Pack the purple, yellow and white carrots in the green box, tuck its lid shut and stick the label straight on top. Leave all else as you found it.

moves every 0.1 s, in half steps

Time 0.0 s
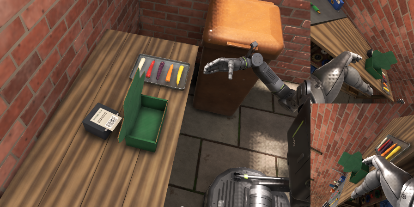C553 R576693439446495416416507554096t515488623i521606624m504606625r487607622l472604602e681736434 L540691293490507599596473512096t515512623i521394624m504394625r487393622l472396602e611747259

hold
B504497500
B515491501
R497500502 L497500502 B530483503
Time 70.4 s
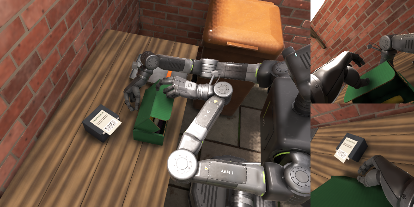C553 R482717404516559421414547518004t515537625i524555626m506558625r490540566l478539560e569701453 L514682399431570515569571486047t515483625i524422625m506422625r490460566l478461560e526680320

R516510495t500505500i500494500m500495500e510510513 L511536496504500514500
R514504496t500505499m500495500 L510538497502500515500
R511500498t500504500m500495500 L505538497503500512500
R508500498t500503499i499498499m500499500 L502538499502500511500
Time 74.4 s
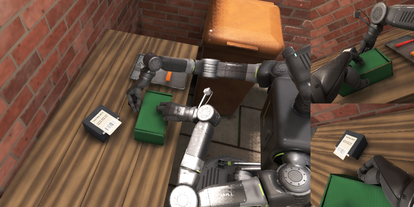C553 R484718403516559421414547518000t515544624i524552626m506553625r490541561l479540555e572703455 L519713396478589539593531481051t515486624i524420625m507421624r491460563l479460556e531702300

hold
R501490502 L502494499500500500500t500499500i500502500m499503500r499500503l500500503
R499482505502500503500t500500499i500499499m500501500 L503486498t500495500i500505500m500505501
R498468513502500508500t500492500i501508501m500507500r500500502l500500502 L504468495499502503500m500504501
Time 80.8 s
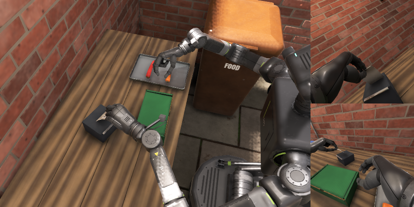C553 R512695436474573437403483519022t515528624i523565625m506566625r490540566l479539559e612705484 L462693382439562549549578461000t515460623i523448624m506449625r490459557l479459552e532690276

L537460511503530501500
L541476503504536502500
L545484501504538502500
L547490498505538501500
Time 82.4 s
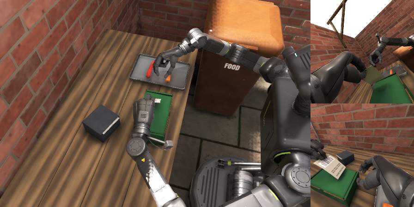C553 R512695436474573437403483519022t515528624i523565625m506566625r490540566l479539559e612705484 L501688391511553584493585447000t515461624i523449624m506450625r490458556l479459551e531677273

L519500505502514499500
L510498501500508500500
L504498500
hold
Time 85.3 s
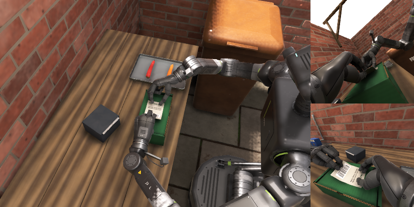C553 R507710408473573437404482520022t516529624i523565625m506566625r490540566l479539559e602717472 L502707385517553583489585448000t514461624i523450624m506449625r490457556l478458551e533686273

hold
Rm500499501
Rt498499500
hold
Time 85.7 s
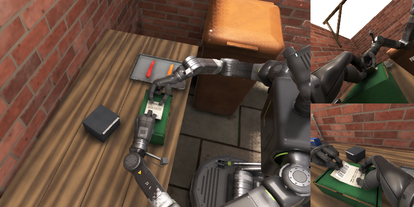C553 R506710408473573437404482520022t516528624i523565625m507565625r490540566l479539559e602717472 L502707385517553583489585448000t514461624i523450624m506449625r490457556l478458551e532686273

R502506496 Lt500494498i499503499m500503499
R500498493 L500496500t500498500i500501500m500501500
R501492486 L500494500t500501500i500499500m500499500
R496488470t498499501m499500501 L502492499t500501500i500499500m500499500
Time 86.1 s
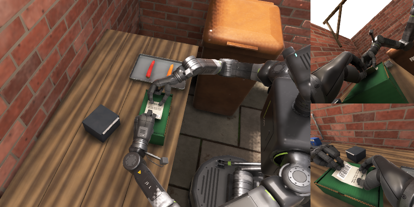C553 R506710407474573437404483520022t514528624i523565625m506565626r490540566l479539559e601717471 L501707385517553583489585448000t515462624i524449624m506449626r490457556l478458551e532686274

R493486457t500500501 L502492499t500502500i500498500m500498500
R494496459t501500500m500501500e473504481 L503492498t500503500i500497500m500497500
R497508472m500500499e486504488 L502492499t500507500i500493500m500492500r500501501l500501501
R500514484 L503492501t500514500i500487501m500486500r500501502l500501504
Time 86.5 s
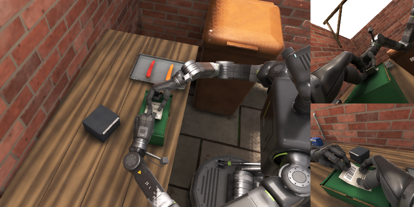C553 R505710400474573437404483520022t515528624i523565625m506565625r490540566l479539559e596718468 L501705385517553583489585448009t515467624i523444624m506443625r490458556l478459552e532686273

R500512493 L503490501t500516500i500487501m500487500r500502506l500501503
Lt500513500i500490501r500501504l501501506
Lt501509499r501502504l501501504
Lt502504499r501502503l501501504
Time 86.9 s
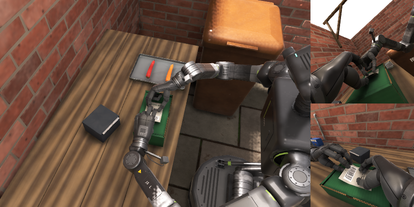C553 R505710399473573437404482520022t516529624i523565625m506565625r490540566l479539559e596719467 L502705385517553583489585448036t514483624i524432625m506432625r490460562l479461558e532685273

Rm500500501 Lt502501500r500501503
Rt498499501 Lt502498500
L499498491t502497501
L499498482t502496500r500499501
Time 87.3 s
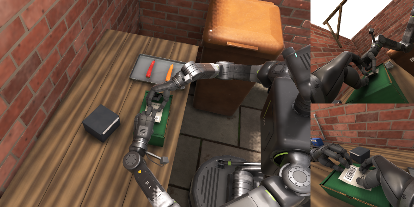C553 R505710399473573437404482520021t516529625i523565625m506565625r490540566l479539559e596719467 L501705385517553583489585448035t515482624i524432625m506432625r490461564l479461559e532685273

L497498472t502496500r500499501
Rt497498500 L495498464t501495500r500499501
L492496458r500500501
R502506503t497498499 L492498458500498500500t501496500r500500501
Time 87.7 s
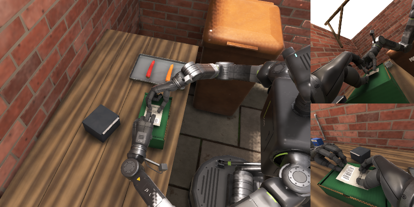C553 R505710399473573437404482520022t516529625i523565625m507566626r490540566l479539559e596719467 L500705378517553583490585448030t516477624i524432625m506432625r490460565l479461559e534685269

R500502500t496498499 L495504468t500498500
R499494494 L497510479t499498500
R495486480 L498510489
R493480460500498500500 L501510495
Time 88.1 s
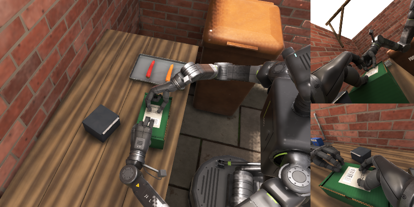C553 R504709396474573437404483520023t512527624i523565625m506566626r490540566l479539559e594718466 L499707374517553583490585448027t515474624i524432625m506432625r490460566l479461559e536686267

R489484442t502501501
R489496434
R490510448 Lt500503501
R495516468t501501500 Lt500504501
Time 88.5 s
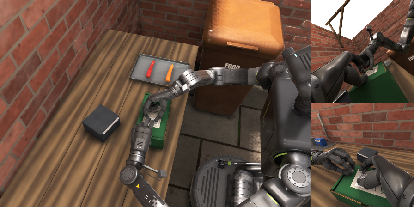C553 R501709384475573437403483519023t514528625i523565625m506566626r490540566l479539559e586720458 L499707373517553583490585448025t515472624i524432625m506432625r490460566l479461559e536686267

R500516488
R504510507 Lt500505501
R507510524 Lt501505500
R509508539m500499499
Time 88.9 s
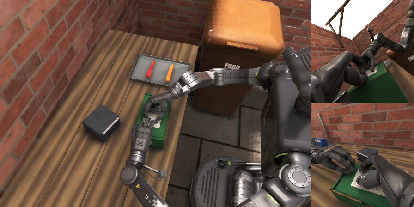C553 R502710385474573437403482519022t516529624i523565625m507566626r490540566l479539559e587721458 L499707373517553583490585448026t514473624i524432625m506432625r490460566l479461559e536686267

R512508551t499499500 Lt501505500
R513508557
R513506562m499499500 Lt501506501
R513506565t497498500 Lt501506501
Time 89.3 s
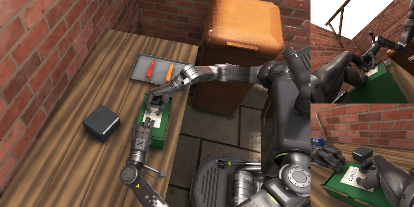C553 R504710396474573437404482519022t517529624i523565625m507565625r490540566l479539559e593720464 L499707373517553583490585448026t515473624i524432625m506432625r490460566l479461559e536686267

R513506562 L500502500t501507501
R512506560e537482539
R512504556t497499500m499500501
R512502551t496499500 L502502499
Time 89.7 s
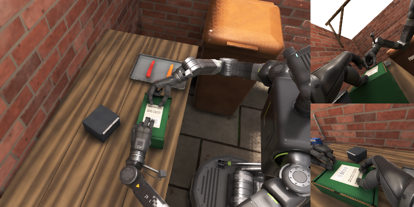C553 R506710407474573437404482519022t516528624i523565625m506565625r490540566l479539559e600717472 L499707374517553583490585448027t516474624i524432625m506432625r490460566l479461559e536686267

R511492547 L501494497t500507501
R510482548m499500500 L500486493
R508476542 L500480488
R509478527t501500500 L501478490
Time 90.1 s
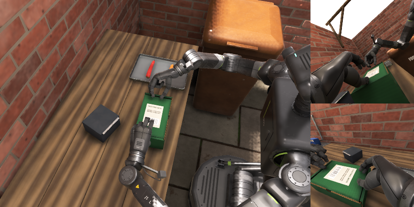C553 R508707416474573437403483519023t513528624i523565625m505565625r490540566l479539559e605713477 L499705372517553583490585448033t515480625i524432625m506432625r490460566l479461559e536685265

R506486515t502501500m501500500 Lt500497500
R503492505 L502492499t500495499
L502498499
hold
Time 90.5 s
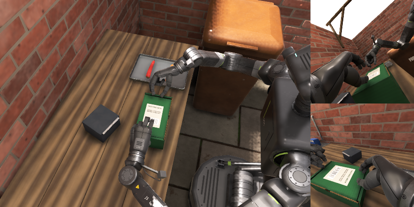C553 R508706417474573437403483519022t515528624i523565625m506565625r490540566l479539559e605712478 L499704372517553583490585448029t516476625i524432625m506432625r490460566l479461559e536684265

hold
hold
hold
L503500501
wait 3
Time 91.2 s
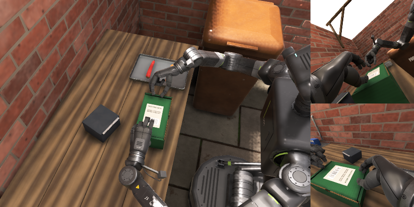C553 R508706417474573437403483519022t515528624i523565625m507565625r490540566l479539559e605712478 L499704372517553583490585448028t516475624i524432625m506432625r490460566l479461559e536684265

R506496506t500494500i500505500m500506500 L504494491500498500500t499505500i500494500m500493500
R511490514501502502500t500489500i500511500m500511500 L507490480501494497500t499507500i500492500m500491500
R522482529500506504500 L508484463500490493500
R530474538499508505500 L513480448501486490500t500504500
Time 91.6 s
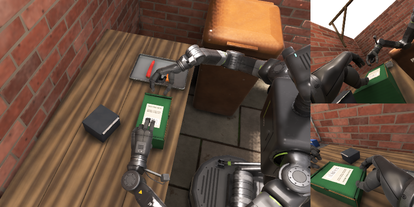C553 R510704420472573438404481521040t515520624i523574625m507575626r490540566l479539559e608711479 L500702368515552584494585448041t515481624i524425625m506424626r490460566l479461559e539683261

R537468550500508507500 L516474433502482487500
R539462558501510509500 L519470426502478487500
R542462563501510506500 L517468423501478486500
R543462561500510507500 L517468423501478486500
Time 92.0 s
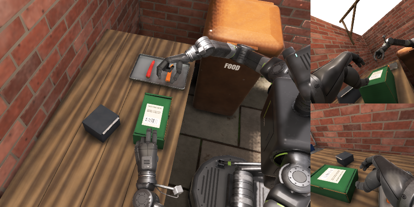C553 R518697433464571440407476528044t514517624i523576625m507576626r490540566l479539559e620706486 L503696352506550586511585449044t515483624i524424625m506423626r490460566l479461559e551680246

R537466555500510507500 L517470430502480487500
R533472548501508506500 L516474440502484487500
R523478535500506504500 L510482457502488492500
R515486521 L505488474501492495500
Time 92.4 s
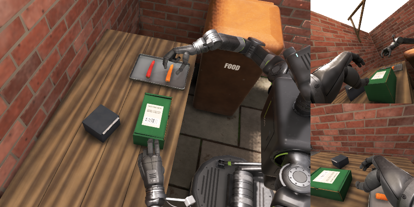C553 R524691442457570442410472533044t514517624i523576625m507576626r490540566l479539559e631699490 L505692341500549587523585452044t515483624i524424625m506423626r490460566l479461559e562677236

R506494510 L502494487
hold
hold
R502496499
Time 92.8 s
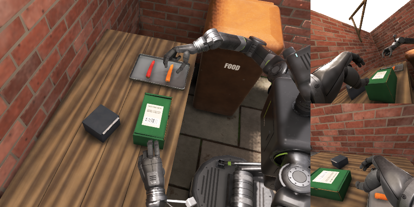C553 R524691443457570442410472533044t514517624i523576625m507576626r490540566l479539559e633698490 L505691340500549587524585452044t515483624i524424625m506423625r490460566l479461559e564676235

L503498501
hold
hold
hold
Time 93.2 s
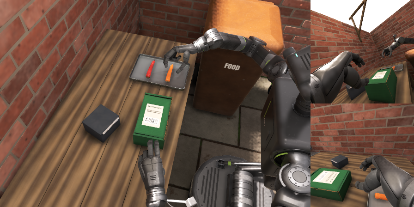C553 R524691443457570442410472533044t514517624i523576625m507576626r490540566l479539559e633698490 L505691340500549587524585452044t515483624i524424625m506423626r490460566l479461559e564676235

hold
hold
hold
hold
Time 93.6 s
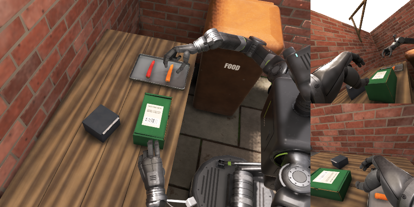C553 R524691443457570442410472533044t514517624i523576625m507576626r490540566l479539559e633698490 L505691340500549587524585452044t515483624i524424625m506423626r490460566l479461559e564676235

done
